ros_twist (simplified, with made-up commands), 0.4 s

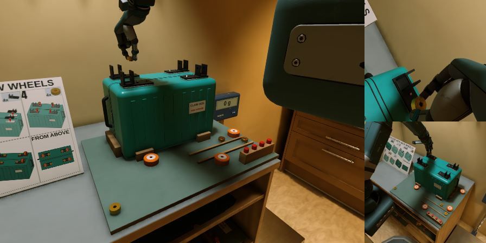R 696 10 321, 2 -14 -99, 98 19 -1, 10, tips 15 29 124, 16 63 125, 6 45 62. Base. Camera 57 334 399, 69 -60 -41, -65 -76 1

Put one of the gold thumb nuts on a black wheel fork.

twist: {linear: {x: 0.088, y: -0.047, z: -0.051}, angular: {x: -0.01, y: -0.01, z: -0.08}}
gripper: {position: 0.000}
thumb: {thumb_x: 0.000, thumb_y: 0.000, thumb_z: 0.000}
index: {index_x: 0.000, index_y: 0.000, index_z: 0.000}
middle: {middle_x: 0.000, middle_y: 0.000, middle_z: 0.000}
cmd_vel: {linear: {x: 0.000, y: 0.000}, angular: {z: 0.000}}
